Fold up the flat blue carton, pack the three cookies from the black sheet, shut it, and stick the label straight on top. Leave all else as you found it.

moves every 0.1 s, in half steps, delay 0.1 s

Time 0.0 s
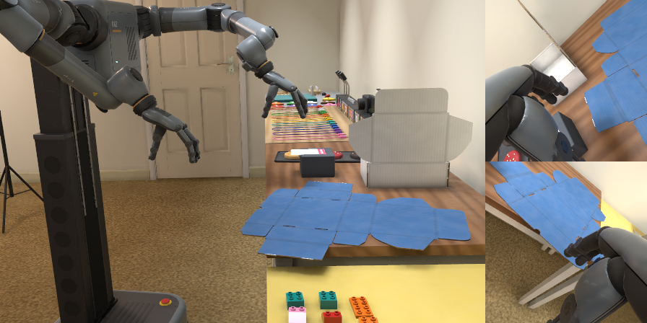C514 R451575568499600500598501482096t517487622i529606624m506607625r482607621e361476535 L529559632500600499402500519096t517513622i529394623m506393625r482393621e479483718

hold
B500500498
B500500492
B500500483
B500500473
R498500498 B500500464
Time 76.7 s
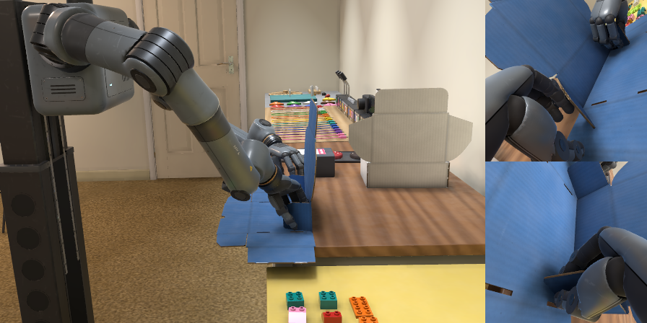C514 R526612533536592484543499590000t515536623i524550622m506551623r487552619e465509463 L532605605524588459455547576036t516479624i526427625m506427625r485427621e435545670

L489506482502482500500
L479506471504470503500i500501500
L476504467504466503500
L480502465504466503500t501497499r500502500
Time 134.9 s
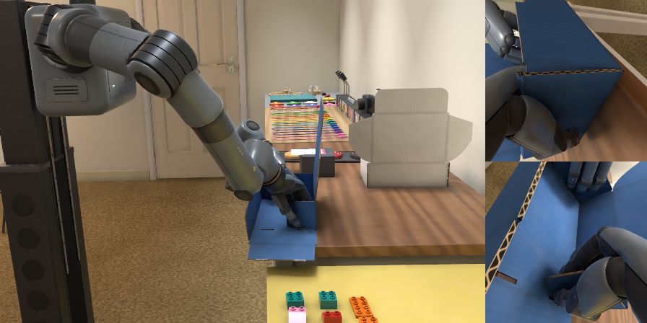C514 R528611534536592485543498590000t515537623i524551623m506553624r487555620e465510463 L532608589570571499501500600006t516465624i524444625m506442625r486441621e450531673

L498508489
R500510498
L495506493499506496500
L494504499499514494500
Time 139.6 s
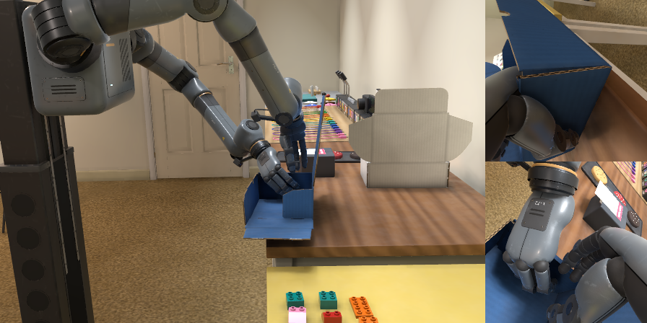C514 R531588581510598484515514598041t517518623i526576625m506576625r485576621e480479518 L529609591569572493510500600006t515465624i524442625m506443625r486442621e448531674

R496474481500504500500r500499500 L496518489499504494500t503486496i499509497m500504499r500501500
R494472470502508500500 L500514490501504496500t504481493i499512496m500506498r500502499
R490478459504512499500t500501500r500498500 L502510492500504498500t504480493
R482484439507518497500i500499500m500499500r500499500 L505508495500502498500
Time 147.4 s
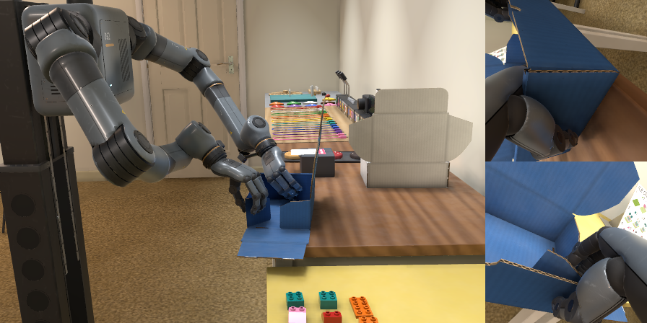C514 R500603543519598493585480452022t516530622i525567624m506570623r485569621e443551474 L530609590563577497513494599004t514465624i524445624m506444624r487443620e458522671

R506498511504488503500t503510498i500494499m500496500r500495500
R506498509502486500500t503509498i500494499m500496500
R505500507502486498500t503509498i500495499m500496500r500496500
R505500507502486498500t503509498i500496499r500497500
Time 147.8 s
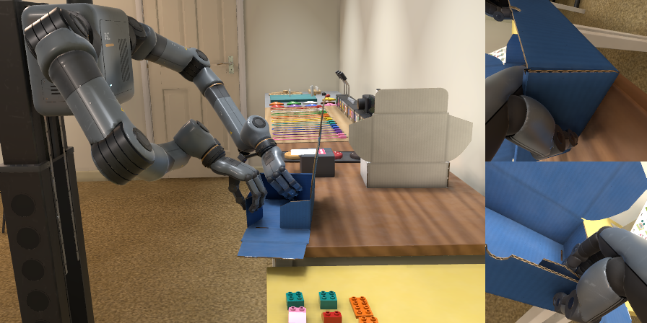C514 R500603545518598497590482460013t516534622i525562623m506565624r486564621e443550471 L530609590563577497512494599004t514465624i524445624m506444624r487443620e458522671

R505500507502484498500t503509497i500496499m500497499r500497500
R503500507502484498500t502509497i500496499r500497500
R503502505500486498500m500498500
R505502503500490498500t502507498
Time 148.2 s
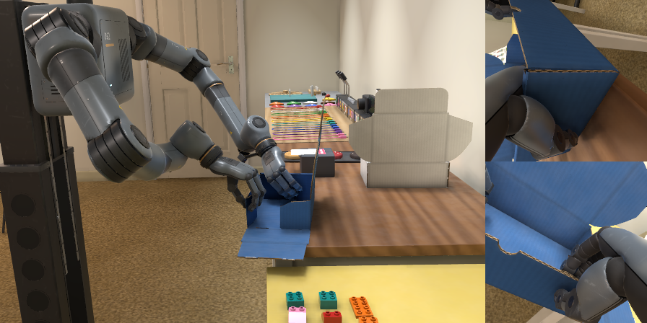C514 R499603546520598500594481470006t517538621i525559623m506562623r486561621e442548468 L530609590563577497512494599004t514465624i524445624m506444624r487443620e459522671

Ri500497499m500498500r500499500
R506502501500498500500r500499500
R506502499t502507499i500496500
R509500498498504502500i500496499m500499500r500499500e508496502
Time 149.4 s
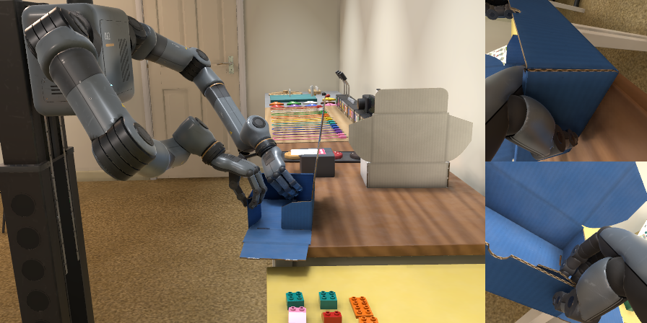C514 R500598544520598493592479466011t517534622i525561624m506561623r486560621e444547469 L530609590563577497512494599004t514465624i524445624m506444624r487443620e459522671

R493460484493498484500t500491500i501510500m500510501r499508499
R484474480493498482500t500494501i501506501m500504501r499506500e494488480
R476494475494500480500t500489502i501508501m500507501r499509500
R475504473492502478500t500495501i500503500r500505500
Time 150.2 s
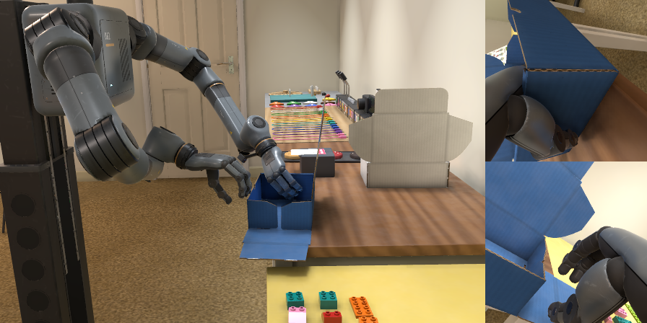C514 R490593534546587483582451470036t516521623i526573625m506573624r485574621e439545463 L530609590563577497512494599004t514465624i524445624m506444624r487443620e459522671

R473516470492502480500t500492500i501508500m500508500r499508500
R474518468492504480500t500498500i500502500m500502500r500502500e461514492
R476524469492504480500t500493500i501506500m500506500r499506500e448520494
R478530469492504480500t500497500i500502500m500502500r500502500e445522497
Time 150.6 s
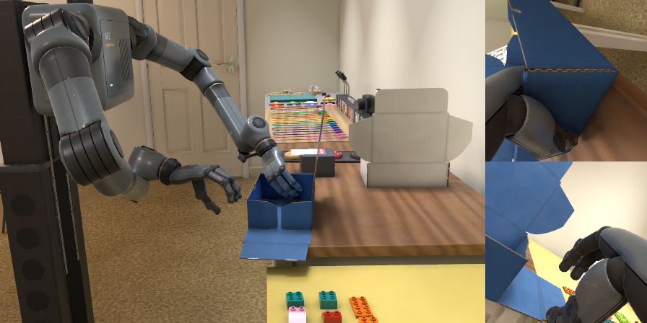C514 R484595527558578477573437472047t516516623i526579625m506579624r485579621e432547460 L530609590563577497512494599004t514465624i524445624m506444624r487443620e459522671

R482538468492504480500t500492500i501507500m500507500r499507500e445524501
R484546466491506482500t500498500i500502500m500502500r500502500e440526506
R486552467491508482500t500494500i501506500m500506500r499506500e440528514
R486556467491508482500t501498500i500502500m500502500r500502500e441528521
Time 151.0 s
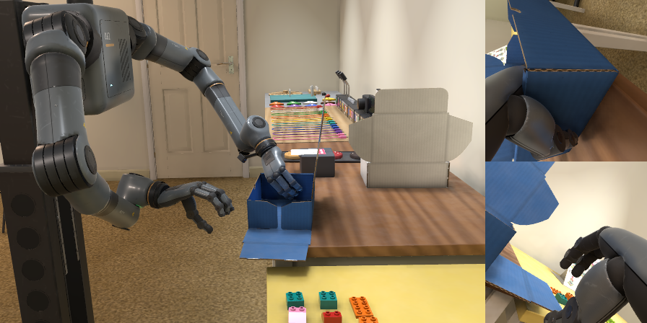C514 R479603519568567471562426474058t516510623i527584625m506584624r484584621e420552460 L530609590563577497512494599004t514465624i524445624m506444624r487443620e459522671

R488558467491506482500t501493500i501507500m500507500r499507500e444528525
R489558465493506482500t500498500i500502500m500502500r500502500e447526528
R490556467493506484500t500493500i501506500m500506500r499506500e457526532
R491548474493506486500t500491500i501508500m500509500r499509500e467522532
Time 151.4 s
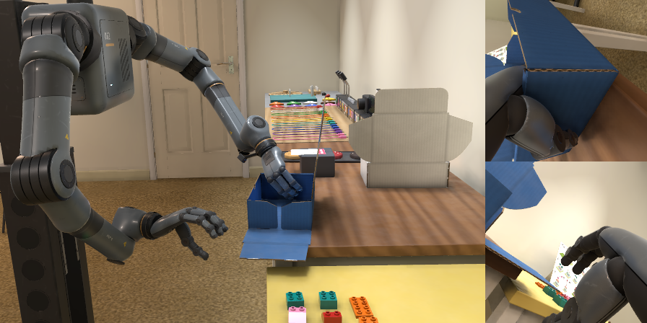C514 R475616511576553463548415476069t517504623i527590625m506590624r484590621e406559468 L530609590563577497512494599004t514465624i524445624m506444624r487443620e459522671

R497528485m500508500r499508500e482512521
R501510494
hold
hold
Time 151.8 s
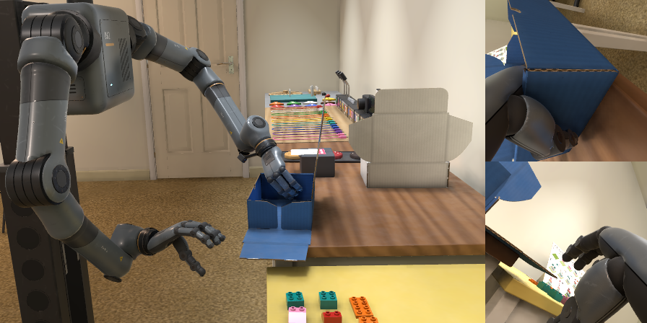C514 R474619508577550461544413477085t517496623i528597625m506597624r483598621e403561470 L530609590563577497512494599004t514465624i524445624m506444624r487443620e459522671

R515526497495506493500e500520533
R524550493489510484500e503536568
R526560493488510479500
R524560493487510481500
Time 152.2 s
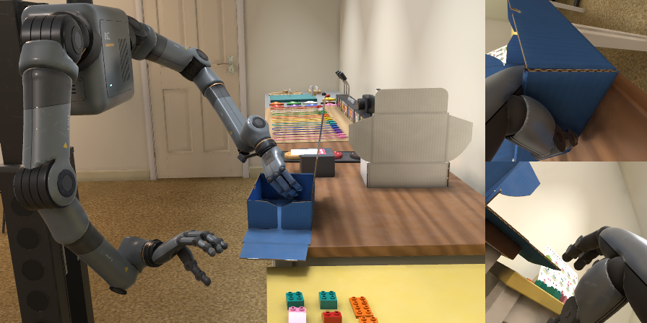C514 R477626507579541455536409480085t517496623i528597625m506598624r483598621e404565477 L530609590563577497512494599004t514465624i524445624m506444624r487443620e459522671

R524554493489510484500
R526544493491508486500
R526538493494506491500
R534526493495504495500
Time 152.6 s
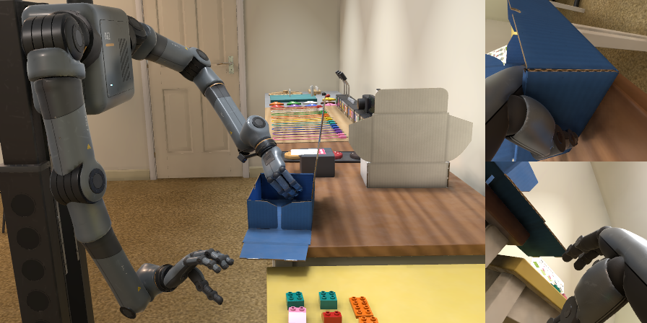C514 R482635505581526448521403485085t517496623i528597625m506598624r483598621e411570499 L530609590563577497512494599004t514465624i524445624m506444624r487443620e459522671

R545514491
R545502491e528494524
R532492492e500504451
R518476493e478508404
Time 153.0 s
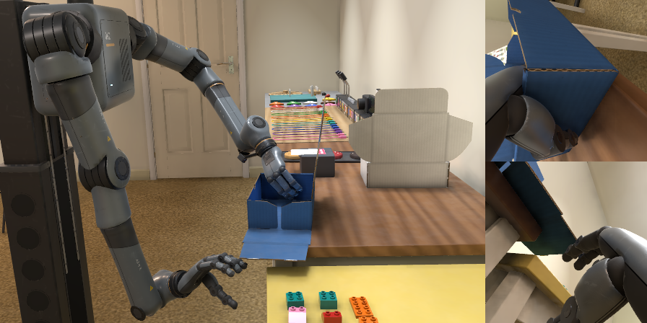C514 R490636503581523446519403487085t517496623i528597625m506598624r483598621e421569516 L530609590563577497512494599004t514465624i524445624m506444624r487443620e459522671

R507458497e472500394
R504442499e474492397
R504430501502498502500e467486402
R505420505505494507500e460480406
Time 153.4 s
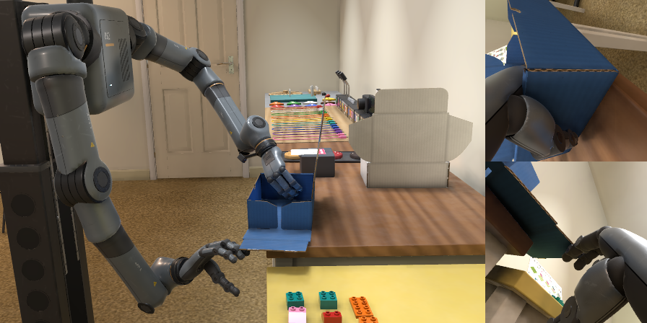C514 R491626503580525446521403486085t517496623i528597625m506598624r483598621e416569495 L530609590563577497512494599004t514465624i524445624m506444624r487443620e459522671

R507414516508488510500i500501500
R507416528511480515500
R505424536514472521500i500502500
R507432544516468524500
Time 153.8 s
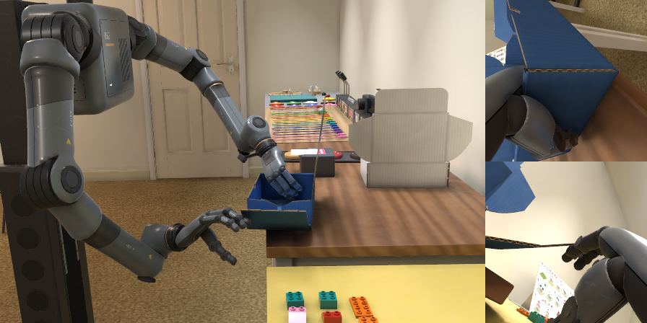C514 R491607508583540460535408482085t517496623i528597625m506598624r483598621e407561470 L530609590563577497512494599004t514465624i524445624m506444624r487443620e459522671

R512438553516466524500
R516446562514468523500t500501500i500500499m500499500r500499500
R520454571512474521500
R524466572509482518500t500502500i500501499e520500500
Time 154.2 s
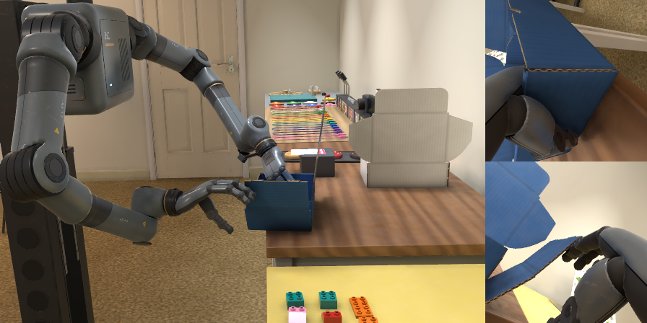C514 R493596522580557483555418483084t517497623i528596625m506597624r483597621e407554461 L530609590563577497512494599004t514465624i524445624m506444624r487443620e459522671

R524478566508492512500t500501500i500499500m500499500r500499500e522516521
R519490549505500507500
R511498525
hold
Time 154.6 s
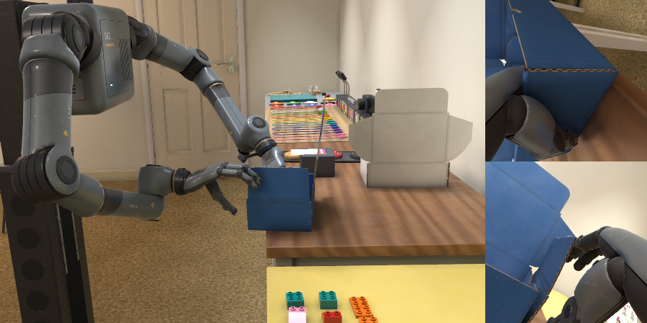C514 R496592532577562487560422482082t517498623i528596625m506596624r483596621e410557465 L530609590563577497512494599004t514465624i524445624m506444624r487443620e459522671

hold
R513504515499510496500t500501500i500499500r500498500
R520506531498520491500t500503500i500497500m500497500
R522506535496512489500t500504500m500498500r500496500
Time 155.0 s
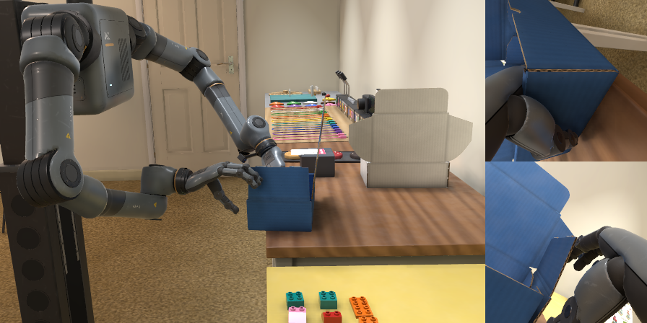C514 R497593535578559481555420478080t517499624i528594625m506596624r483595621e411561472 L530609590563577497512494599004t514465624i524445624m506444624r487443620e459522671

R521506529494496489500t500511501i500494501m500496500r500495500
R518508522495482493500t500519500i499490501m500494500
R515508519498472498500t500520500i499489500m500493500r500496500
R513508519500466502500t501515499i499491500m500494500r500495500
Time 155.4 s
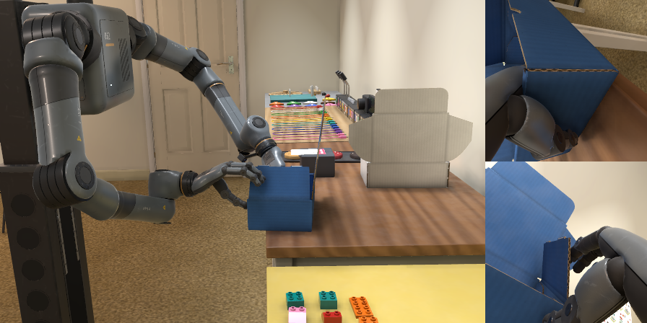C514 R500593540583554488552416486061t515511624i527587625m506589624r484590621e415561472 L530609590563577497512494599004t514465624i524445624m506444624r487443620e459522671

R514508521500464508500t503509499i499492499m500495500r500495500
R515508519500462510500t504501500i500496500m500497500r501493500
R513508515502462513500t503498500i500500499m500499500r500496500
R512510513499464514500t500499500i500502500m500501500r500501500e529456455
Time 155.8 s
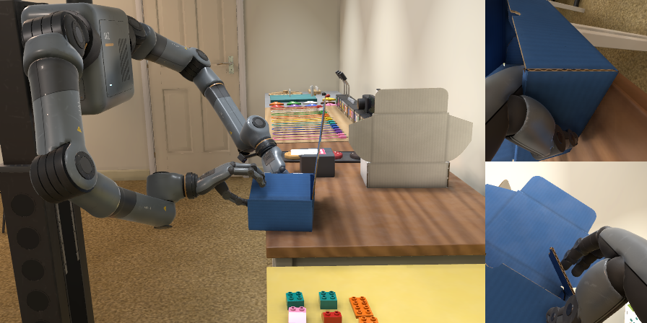C514 R501595544580560510560420500052t517514624i527582625m506585624r484583621e419554463 L530609590563577497512494599004t514465624i524445624m506444624r487443620e459522671

R512512513497464516500t498502500i500501500m500501500
R512512511496466520500i500499501m500499500r500501500
R512510511494468521500t501499500i500499500m500497500r500497500
R512512511491472523500t502501500i500498500m500499500r501494500
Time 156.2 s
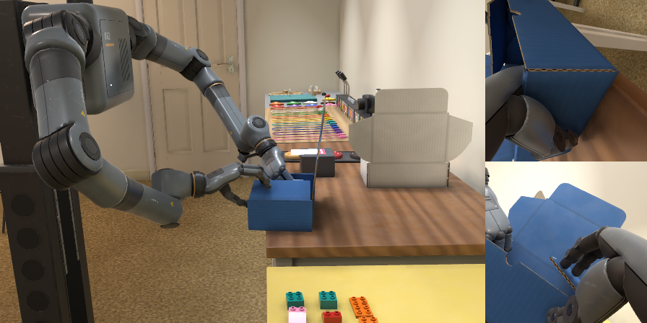C514 R502597546569568525567427516053t515515624i527584625m506585624r484585621e423547457 L530609590563577497512494599004t514465624i524445624m506444624r487443620e459522671

R512514513487474524500t502505500i500496500m500499500
R512514513485478525500
R512512513482484527500t500506499i500496500m500499500r500498500
R512514511480490529500t500505499i500497500m500498500e541476500
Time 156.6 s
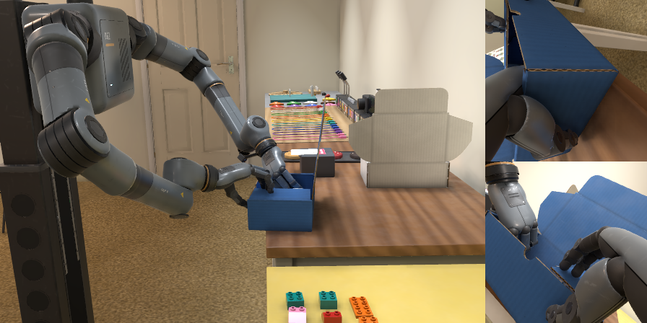C514 R503599549551582528574442534048t517518624i527581625m506584624r484580621e428540453 L530609590563577497512494599004t514465624i524445624m506444624r487443620e459522671

R510516510478494528500m500498500r500499500
R509514506484498517500t500503500
R508510502495500507500t500504500i500497500m500497500
R506506499t500503500i500498500
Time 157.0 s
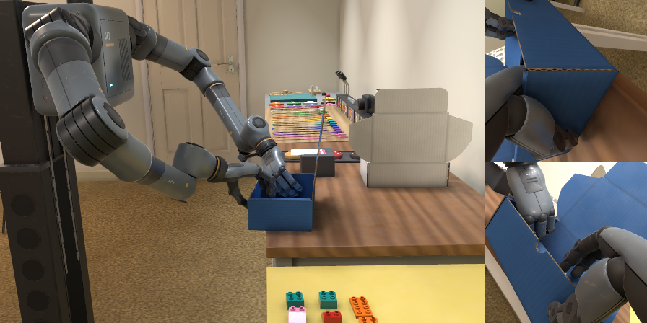C514 R503601550537591519580459543042t517521623i526578625m506581624r484580621e436536453 L530609590563577497512494599004t514465624i524445624m506444624r487443620e459522671

Rt500501500
R508504500499500504500r500499500
R510508502493502515500t499499500
R512514500485504525500t499496500i500501500m500499500
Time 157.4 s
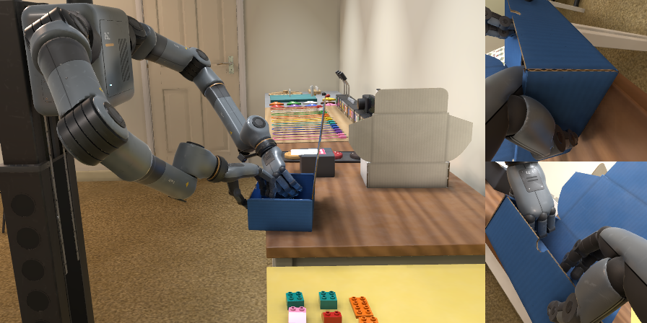C514 R503601550535592518581461543040t518522623i526577625m506580624r484580621e436535453 L530609590563577497512494599004t514465624i524445624m506444624r487443620e459522671

R513522498481504533500t499494500r500499500
R510524492481502535500t499493500i500502500
R503522484481492533500t499494500i500502500m500501500r500499500
R500518478486484528500i500502500r500501500
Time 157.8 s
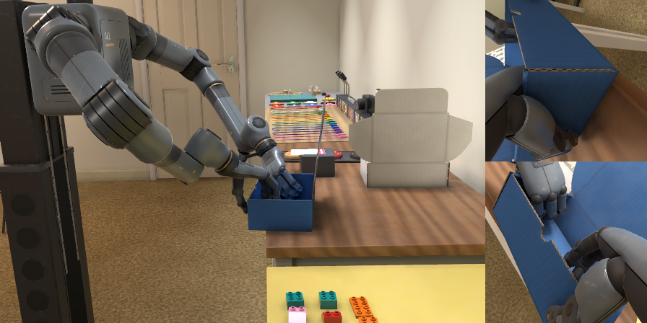C514 R503605548511599504587489547047t517515623i526578625m506579624r484580621e449527456 L530609590563577497512494599004t514465624i524445624m506444624r487443620e459522671

R499512475492476521500t500497500i500503500m500503500r500502500e528442493
R496506477495468515500e520442490
R498504479496466507500t500496500i500505500m500505500r500504500e510454490
R500504482500468502500t500498500i500502500m500502500r500501500e504466491
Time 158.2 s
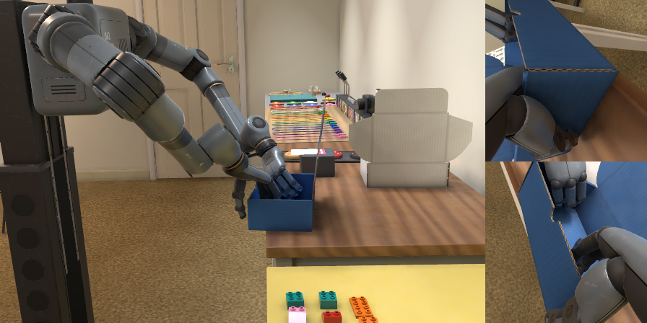C514 R502606543500600500578500563052t517512623i527581625m506581624r484584621e453518454 L530609590563577497512494599004t514465624i524445624m506444624r487443620e459522671

R510504482502470498500t500497500i500503500m500503500r500503500e502472492
R522504482503470495500t500500501i500499500m500499500r500499500e505476497
R532504484500470490500t500501500r500498500e508482502
R533504486499470485500t500504500i500498500m500497500r500500501e509484504
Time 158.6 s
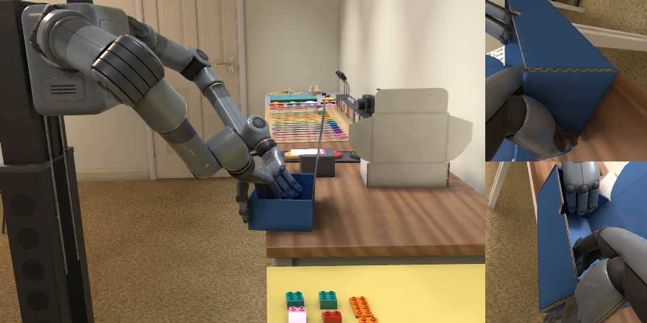C514 R504606539504600502561496579057t516510624i527583625m506584624r484587621e453512453 L530609590563577497512494599004t514465624i524445624m506444624r487443620e459522671

R531504490495472483500m500499500r500499500e511488506
R526504493493472484500t501507500i500497500m500498500e509492506
R522504494491474484500r500500499e509494506
R520504494491474484500t500506500i500496500m500497500r500499500
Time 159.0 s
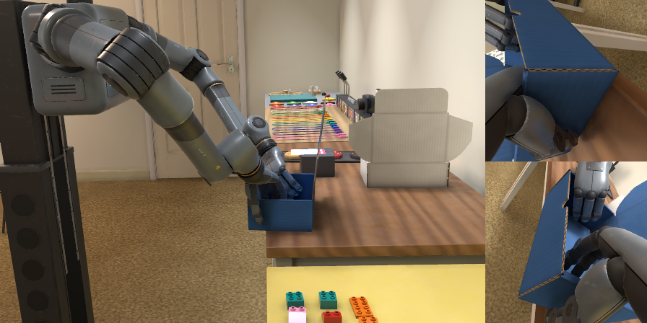C514 R510606537518598499539494592049t517516624i527581625m506582624r484586621e456509454 L530609590563577497512494599004t514465624i524445624m506444624r487443620e459522671

R520506494491474482500t500504500i500496500m500496500
R522506494492476480500t500504500i500495500m500496500
R522508494490482478500i500495499m500496499r500499500
R524508495489488471500t500503499i500495499m500496499r500499500
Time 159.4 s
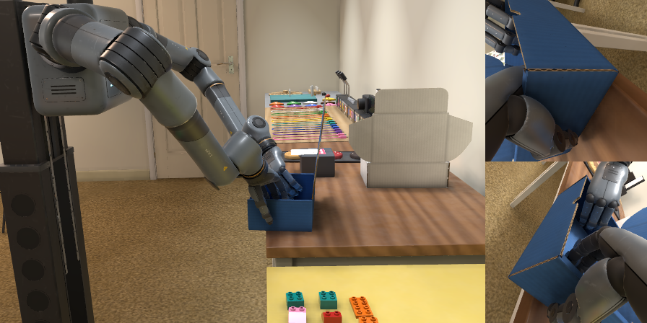C514 R513606536533594497522496598041t517521624i526578625m506578624r484585621e456510454 L530609590563577497512494599004t514465624i524445624m506444624r487443620e459522671

R525510495491494464500t500503499i500495499m500497500
R525512495492500458500i500495500r500499500
R522516494495504466500t500502500m500498500
R518520493496504477500t500503500i500495500m500498500r500499500
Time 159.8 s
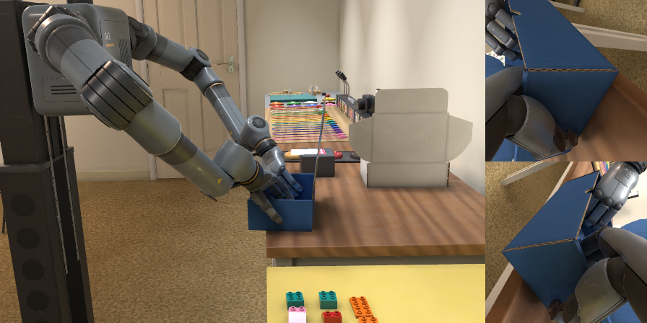C514 R517608535555583493518496598035t517524623i526576624m506575624r484584621e448521452 L530609590563577497512494599004t514465624i524445624m506444624r487443620e459522671

R515520497498502487500t500504500i500495500m500497500r500499500
R509520498499500496500t500505499i500494499m500497500r500499500
R506514499t500506499i500494499m500497500r500498500
Rt500506499i499493499m500497500
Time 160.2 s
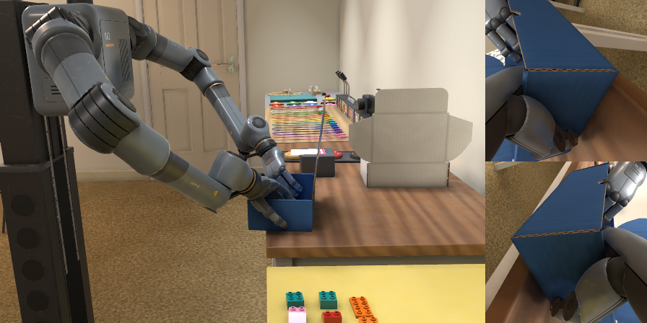C514 R519610534562578492518496598026t517529622i526572624m506571624r484583621e441531453 L530609590563577497512494599004t514465624i524445624m506444624r487443620e459522671

Rt500506499i499493499m500497500r500498500
Rt501507499i499492499m500497500r500498500
R505508497t501508498i499490498m500496499r500498500
Rt501510498m500496499r500498500
R505508495t501511497i499489498m500496499r500498500
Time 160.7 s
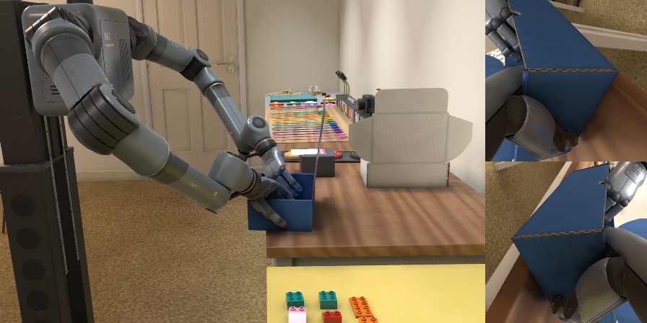C514 R519610534562578492518496598023t517530622i526571624m506569624r484580621e441531453 L530609590563577497512494599004t514465624i524445624m506444624r487443620e459522671

Rt501512497i499489498m500496499r500497500
R505506495i499488498
R505504495502500500500t501513496i499487497m500495498r500497500
R505504495r500497500
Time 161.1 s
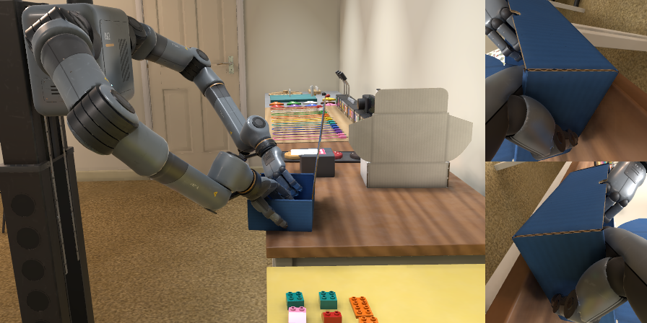C514 R519610534562578493518495598022t517531622i526571625m506569624r485577621e440532453 L530609590563577497512494599004t514465624i524445624m506444624r487443620e459522671

R505502495504502501500t502514495i499486497m500494498r500497500
R505500495510502500500t502515495r500497499
R505496495517500497500t502516494i499485496r500497499
R505496495519500496500t502518494i499484496m500492498r500497500
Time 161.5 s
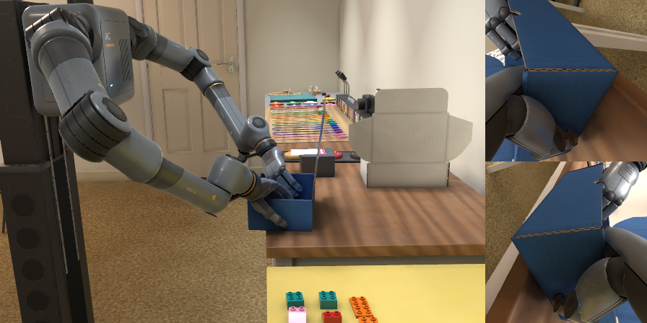C514 R519610534562579497519490598021t517532622i526570625m506569624r485574620e437534452 L530609590563577497512494599004t514465624i524445624m506444624r487443620e459522671

R505496493519500496500
R505498493511500496500t503520493i499483495m500491497r500498500
R505500495501500496500t503522492i499483495m500490497r500497500
R507502497492500498500
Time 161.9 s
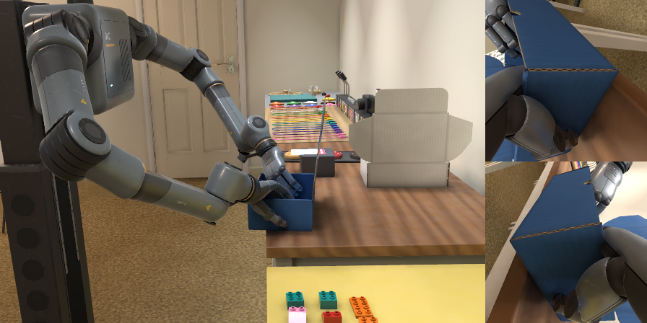C514 R519610534563577503519481596020t517533622i526569625m506569625r485571620e428542454 L530609590563577497512494599004t514465624i524445624m506444624r487443620e459522671

R506506501486500499500t503523491i498481495m500489496r500497500
R506508501482500498500t503524490i498480494r500497499
R504510501480500498500
R504512499486500499500r500497500
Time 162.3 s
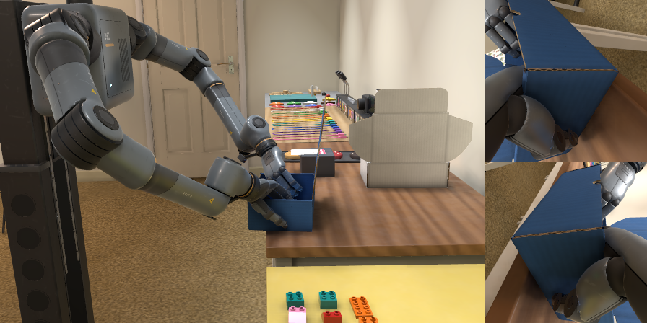C514 R519610534564577494519492598019t518532623i526569625m506567624r486567620e436535453 L530609589563577497512494599004t514465624i524445624m506444624r487443620e459522671

hold
hold
R506504499500500500500m500491497r500497500
hold
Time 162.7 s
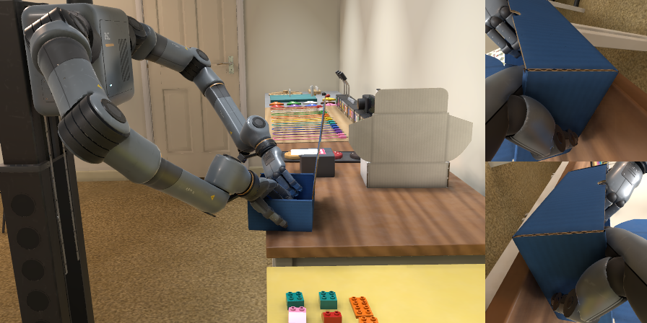C514 R519610534564576494518493598019t518532623i525568625m506567624r486565620e437535453 L530609589563577497512494599004t514465624i524445624m506444624r487443620e459522671

hold
hold
R504504501500500500500i499483495r500497499
hold
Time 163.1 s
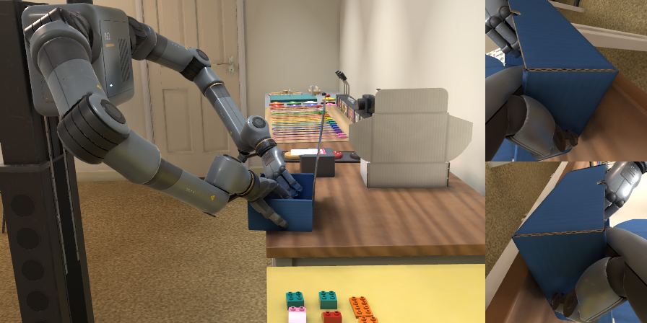C514 R519610534564576494518493598018t518532623i525567624m506566624r486564620e437535453 L530609589563577497512494599004t514465624i524445624m506444624r487443620e459522671

hold
hold
R504504501500500500500
hold
Rt501526489m500493498
